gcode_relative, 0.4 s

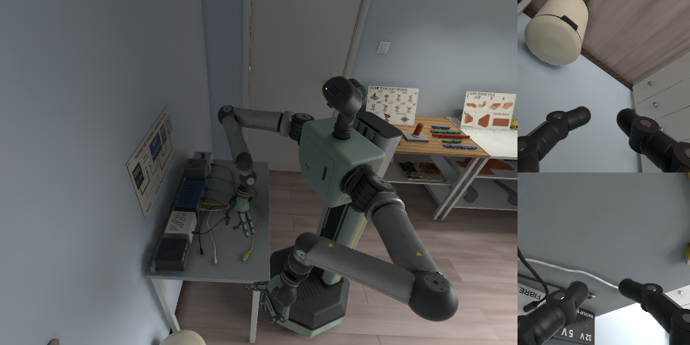R 461 -86 87, 40 23 -89, -50 86 0, 25, tips 0 -22 145, 23 102 129, 0 21 147, -23 102 129. L 474 343 139, 42 11 -90, -26 97 -1, 22, tips 0 20 145, 23 -102 129, 0 -19 146, -23 -102 129. Base. Camera 683 653 1016, -33 -71 -63, -92 38 5

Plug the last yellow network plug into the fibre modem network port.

T1 G91 G1 X-18.2 Y80.7 Z-5.3 A-0.8 B-0.4 C14.6 S25.2
T2 G91 G1 X0.1 Y0.3 Z-0.2 A0.0 B0.0 C0.0 S22.0
